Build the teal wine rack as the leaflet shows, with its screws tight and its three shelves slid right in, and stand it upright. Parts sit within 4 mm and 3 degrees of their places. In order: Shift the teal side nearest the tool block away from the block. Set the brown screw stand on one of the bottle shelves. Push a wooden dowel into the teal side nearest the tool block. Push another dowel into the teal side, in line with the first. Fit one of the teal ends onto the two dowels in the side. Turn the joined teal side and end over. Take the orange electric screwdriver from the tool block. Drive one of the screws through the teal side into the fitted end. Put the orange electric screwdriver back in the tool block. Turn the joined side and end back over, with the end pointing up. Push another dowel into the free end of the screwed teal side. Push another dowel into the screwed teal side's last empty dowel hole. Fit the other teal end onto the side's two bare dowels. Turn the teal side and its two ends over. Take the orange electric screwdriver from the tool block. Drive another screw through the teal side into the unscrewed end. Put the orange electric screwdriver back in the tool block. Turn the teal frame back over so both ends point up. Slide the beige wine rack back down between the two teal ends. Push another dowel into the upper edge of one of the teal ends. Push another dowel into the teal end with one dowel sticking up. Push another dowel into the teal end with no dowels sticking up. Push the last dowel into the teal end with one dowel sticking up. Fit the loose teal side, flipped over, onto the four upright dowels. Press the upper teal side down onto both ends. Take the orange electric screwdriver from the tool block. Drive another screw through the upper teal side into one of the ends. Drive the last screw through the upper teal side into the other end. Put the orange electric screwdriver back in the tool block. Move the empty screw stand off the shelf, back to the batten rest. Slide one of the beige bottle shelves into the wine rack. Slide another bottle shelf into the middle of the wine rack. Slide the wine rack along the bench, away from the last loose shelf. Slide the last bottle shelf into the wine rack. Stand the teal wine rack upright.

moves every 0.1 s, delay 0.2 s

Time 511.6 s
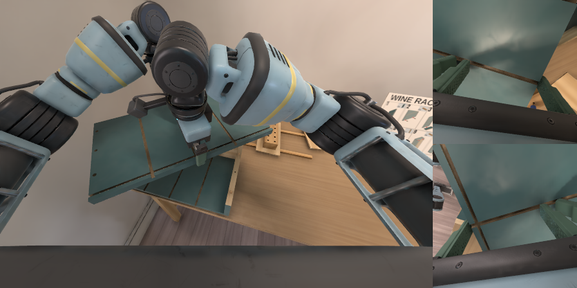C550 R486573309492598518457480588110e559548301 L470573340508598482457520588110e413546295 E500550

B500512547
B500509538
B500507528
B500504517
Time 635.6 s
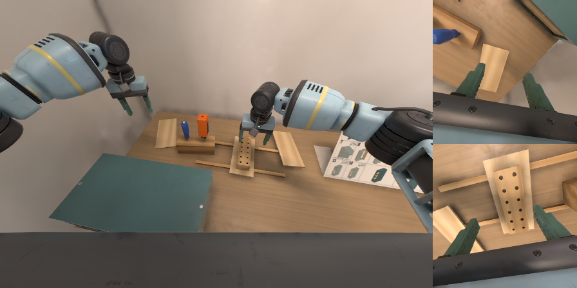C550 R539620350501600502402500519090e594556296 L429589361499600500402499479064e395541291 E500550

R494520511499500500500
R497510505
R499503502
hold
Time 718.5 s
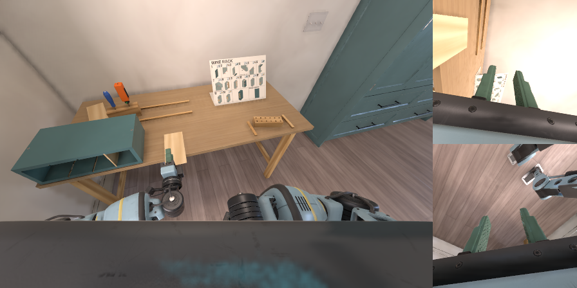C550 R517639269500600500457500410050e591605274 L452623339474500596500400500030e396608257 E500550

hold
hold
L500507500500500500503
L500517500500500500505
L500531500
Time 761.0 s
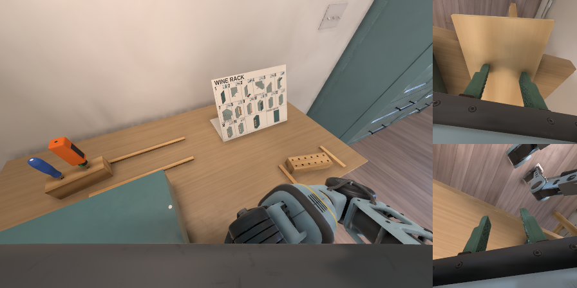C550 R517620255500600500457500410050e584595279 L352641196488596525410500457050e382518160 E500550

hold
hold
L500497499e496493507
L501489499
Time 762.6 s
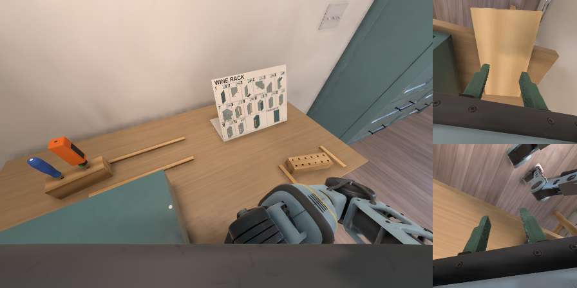C550 R517620255500600500457500410050e584595279 L353625195489597524410501457050e387501166 E500550

L499489500e500486513
L500495500e500494506
Le500499501
L500500500
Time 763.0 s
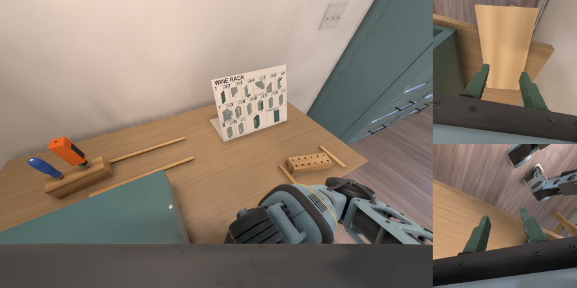C550 R517620255500600500457500410050e584595279 L353620194489597523410500457050e387495171 E500550

hold
B497500503
B489500512
B479500524
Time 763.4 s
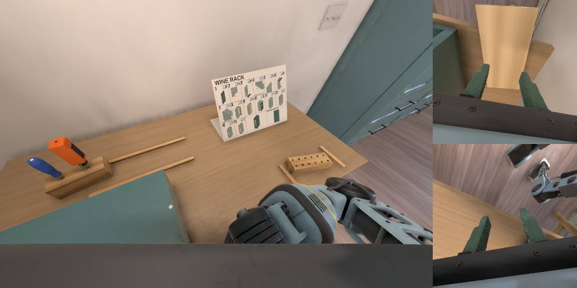C550 R517620255500600500457500410050e584595279 L353620195489597524410500457050e387495170 E500550

B468500537
B458500548
B450500557
B443499564
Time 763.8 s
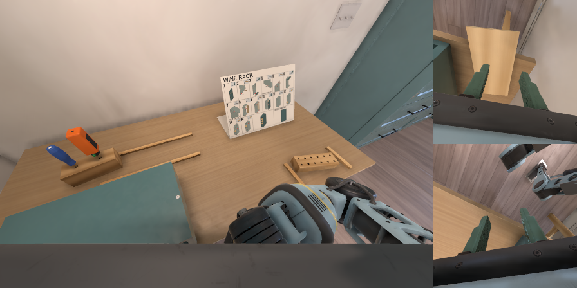C550 R517620255500600500457500410050e582595277 L353620194489597523410500457050e388495165 E500550

B438498570
B434497575
B432497578
B432497578
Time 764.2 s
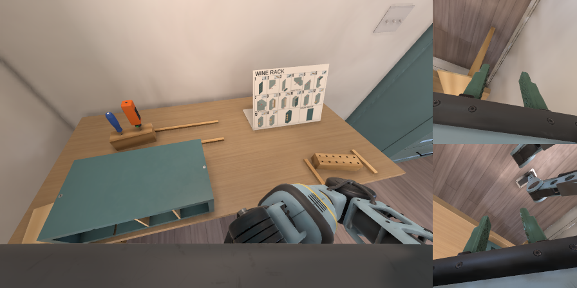C550 R517620255500600500457500410050e584595279 L353620194489597524410501457050e388495170 E500550

B434498576
B437498572
B442498567
B448499560
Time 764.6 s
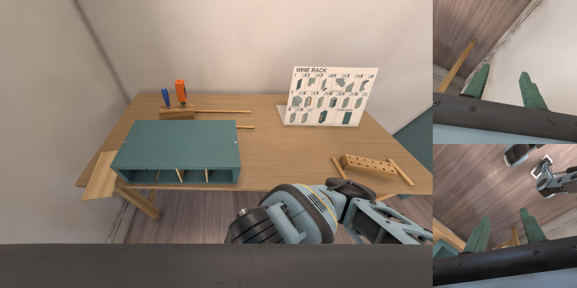C550 R517620255500600500457500410050e582595278 L353620195489597524410501457050e388496165 E500550

B456499551
B465500540
B475500528
B486500516
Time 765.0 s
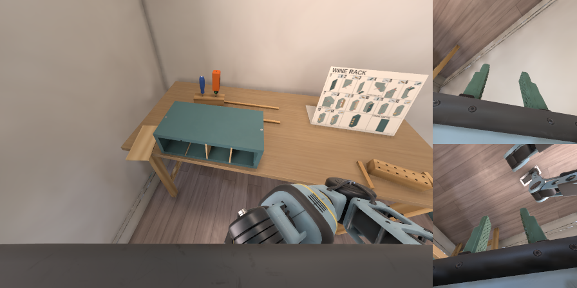C550 R517620255500600500457500410050e583595279 L353620195489596524410501457050e388496168 E500550

hold
hold
hold
hold
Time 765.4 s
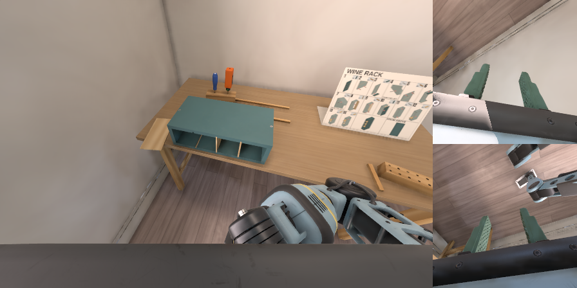C550 R517620255500600500457500410050e584595279 L353620195489596524410501457050e387496171 E500550

hold
hold
hold
hold
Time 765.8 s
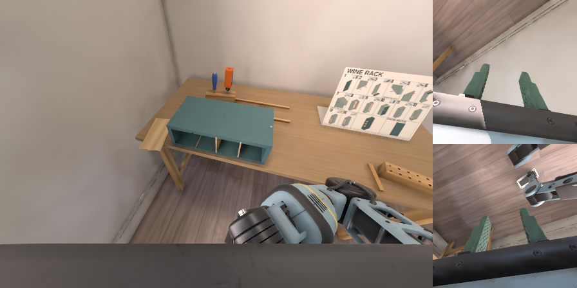C550 R517620255500600500457500410050e584595279 L353620195489597524410501457050e387495171 E500550

L499500501
L497501505
L495502511500501501500
L492504518501501501500
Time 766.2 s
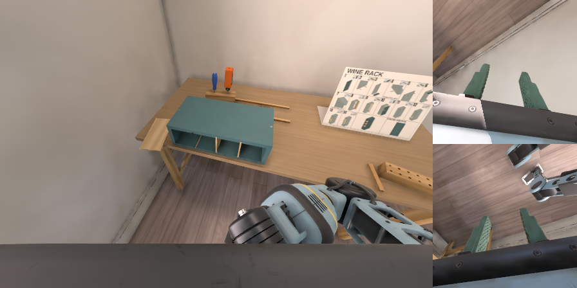C550 R517620255500600500457500410050e584595279 L353620195489597524410500457050e386496171 E500550

L489505526502502502500
L487506533502502502500
L487508541503502502500
L488509550505502502500
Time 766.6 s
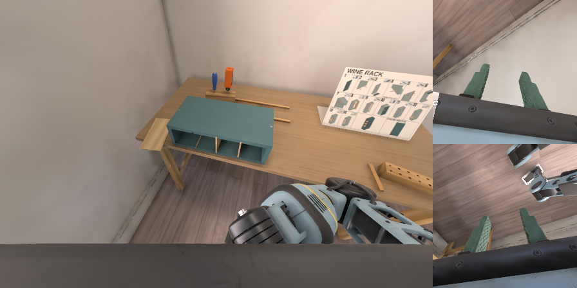C550 R517620255500600500457500410050e584595279 L349621204488596526409499459050e381498176 E500550

L490510559507502502500
L494511567509502502500
L500511574511502501500
L507509581513501499500e476525529
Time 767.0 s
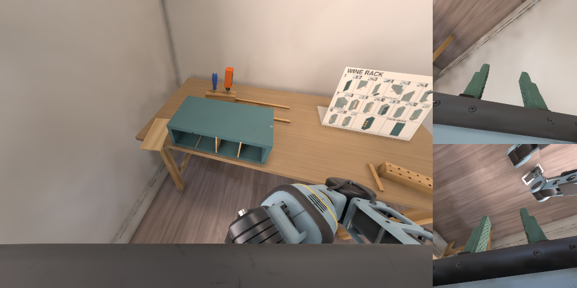C550 R517620255500600500457500410050e584595279 L345626227486593534408500461050e371505185 E500550

L515507587515500497500e477527533
L523506589517499495500e479531533
L532505587518498492500e481535532
L540502584519498489500e484537532
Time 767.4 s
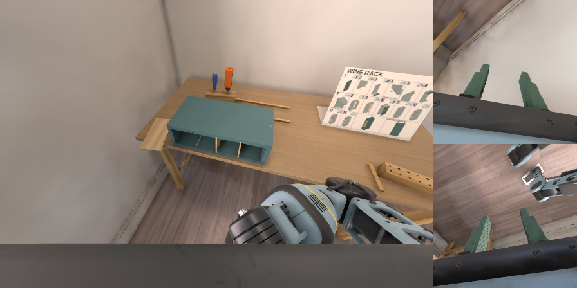C550 R517620255500600500457500410050e584595279 L349630262489585551408510463050e361517199 E500550

L546498581520497486500e487538531
L550495576520496484500e491542532
L553489571519495481500e494541528
L555485565519494479500
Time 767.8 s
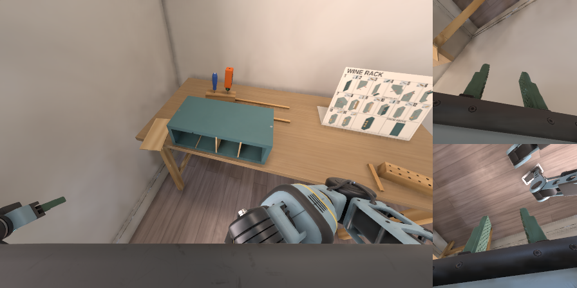C550 R517620255500600500457500410050e584595279 L367630297500569573413537466050e355534213 E500550

L553480560519494478500
L550479552518494477500
L545474545517494476500e506540520
L540472538515494476500
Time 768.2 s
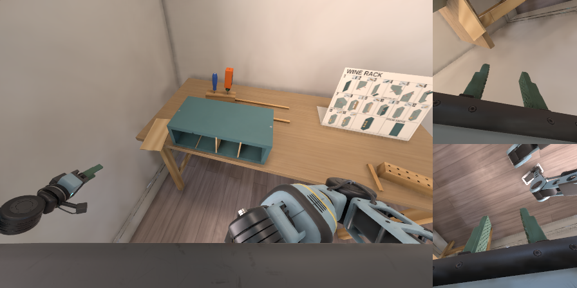C550 R517621255500600500457500410050e584595279 L387625322510548587430566472050e355548222 E500550

L535473532514494476500
L529471529514494477500
L523476522511495479500
L520482515509496482500e511527508
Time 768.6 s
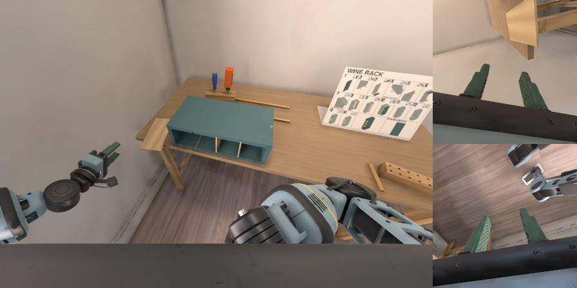C550 R517620255500600500457500410050e584595279 L406612340514519597464592487050e359566232 E500550

L517489510507497484500
L513494506505497487500
L510494505504498490500
L507496503503499493500
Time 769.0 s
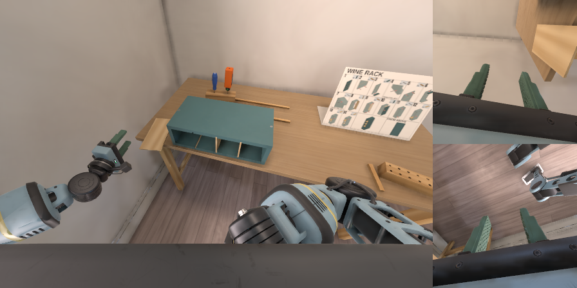C550 R517620255500600500457500410050e584595279 L414605346511504599491600497050e364576235 E500550

L504498502501499496500
hold
hold
hold
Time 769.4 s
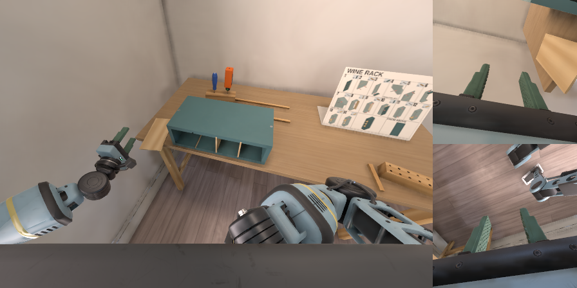C550 R517620255500600500457500410050e584595279 L416603348509500600500600500050e365579236 E500550

L500507499500500500497
L500517500
L500532500500500500497
L500543500500500500495
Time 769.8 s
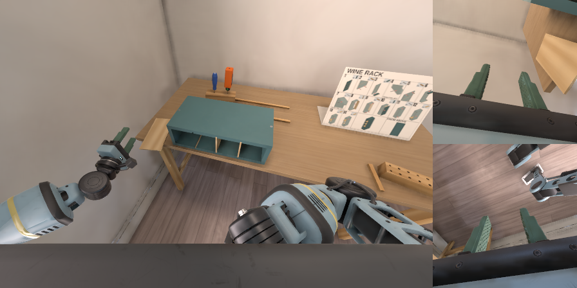C550 R517620255500600500457500410050e584595279 L416605347509500600500600500047e366581236 E500550

L501550500
L501551500
L500552500500501500500
L500548500e519521506
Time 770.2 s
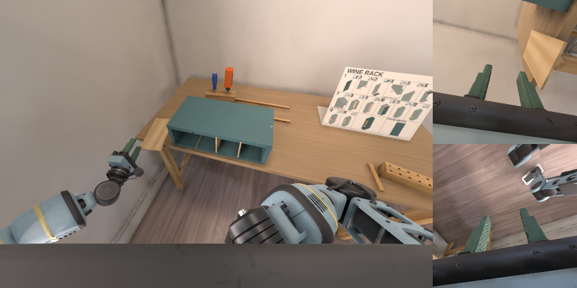C550 R517620255500600500457500410050e584595279 L416624348509500600500600500042e373592236 E500550

L500536499e515514506
L500522500500500500497e510509504
L500511500e505505502
Le501502501
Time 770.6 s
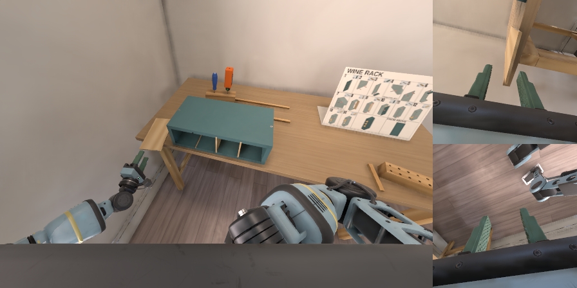C550 R517620255500600500457500410050e584595279 L417642347510500600500600500042e380599238 E500550

hold
hold
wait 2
L501500504
L503499510
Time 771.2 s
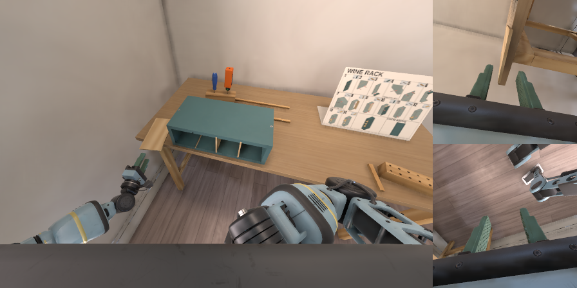C550 R517620255500600500457500410050e584595279 L417643347510500600500600500039e380599238 E500550

L506498518500499500500
L507498524
L506499526
L503499525
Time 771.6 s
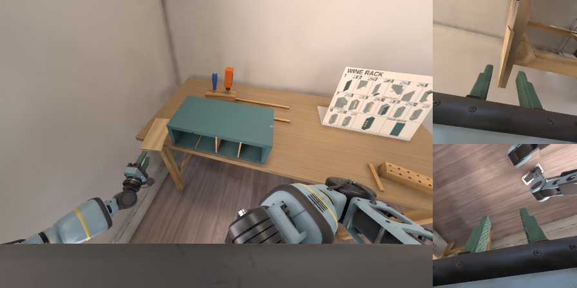C550 R517620255500600500457500410050e584595279 L418643353509500600500600500039e384601242 E500550

L502500521
L501500516
L501500509
L500500505
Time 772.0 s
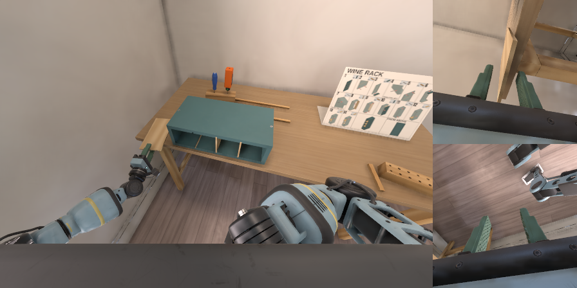C550 R517620255500600500457500410050e584595279 L420643363509500600500600500039e389602248 E500550

hold
hold
hold
L500500500500500500461
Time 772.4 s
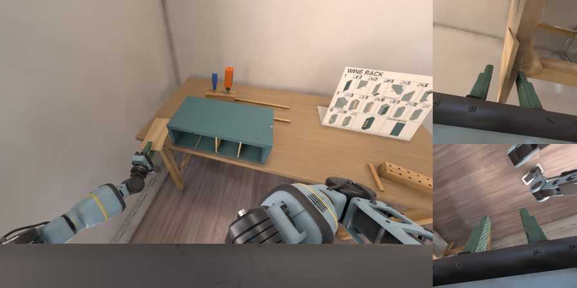C550 R517620255500600500457500410050e584595279 L420643365509500600500600500039e389603249 E500550

hold
hold
hold
hold
hold
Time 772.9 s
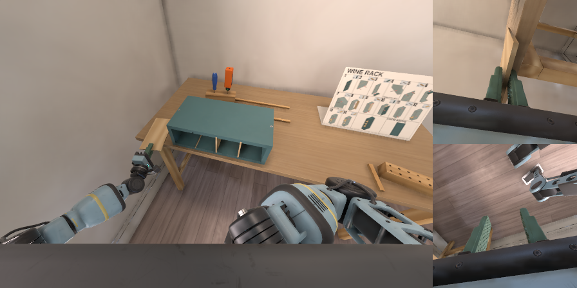C550 R517620255500600500457500410050e584595279 L420643365509500600500600500006e389603249 E500550

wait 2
L500495498
L499489493e490494495
L498484482
L497484469
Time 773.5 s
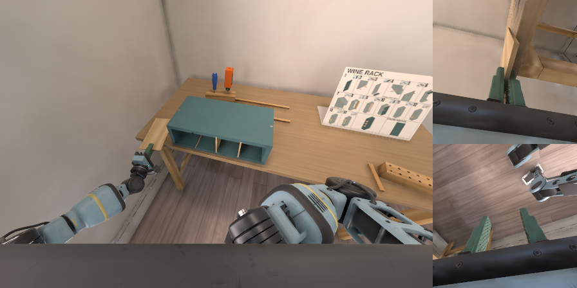C550 R517620255500600500457500410050e584594279 L420641364509501600500600500005e387601248 E500550

L495486458
L494489452
L494491449e475481470
L495491449e476479473
